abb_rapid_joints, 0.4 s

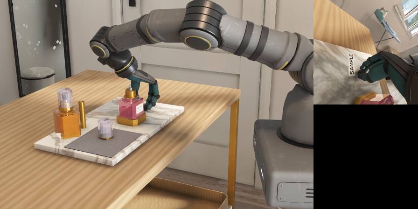R joints -11 65 -55 67 18 88 118, 461 -218 854, 0 0 -100, -89 -46 0, 9, tips 13 27 105, 20 48 105, 6 49 106. Torso joints 504. Camera 304 1022 1298, 9 -94 -33, -100 -9 -2
MoveAbsJ [-11.4,65.0,-55.3,66.9,17.5,88.0,117.7], vmax, fine, tool0;
g_MoveTo 8.9;
Set_thumb [12.9,26.8,104.8];
Set_index [20.4,48.0,105.3];
Set_middle [5.8,48.5,105.7];
Set_torso [503.6];

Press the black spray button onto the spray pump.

MoveAbsJ [-26.2,48.6,-60.0,81.0,4.2,76.4,97.7], vmax, fine, tool0;
g_MoveTo 0.0;
Set_thumb [13.5,32.8,102.8];
Set_index [19.4,45.8,104.9];
Set_middle [5.6,45.7,104.6];
